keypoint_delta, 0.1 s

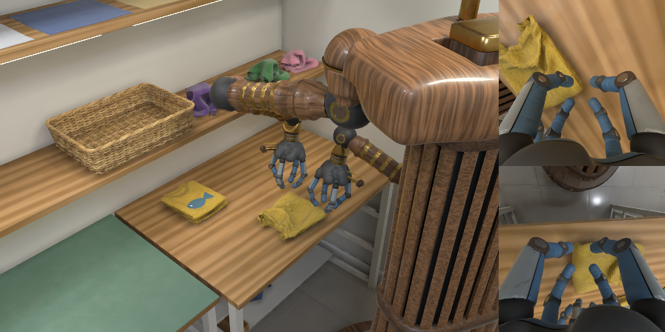R 256 1126 1434, -19 98 -10, -98 -19 0, 50, tips 0 -35 179, 35 0 179, 0 35 179, -35 0 179. L 118 1119 1571, -9 98 -18, -85 2 53, 50, tips 0 35 179, 35 0 179, 0 -35 179, -34 0 179. Base. Camera 1196, -2 55 83, 100 3 0

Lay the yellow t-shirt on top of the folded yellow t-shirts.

R499506506502501496493498497t500500500i500500500m500500500r500500500 L509507496511505518485495476t500500500i500500500m500500500r500500500 B500500500
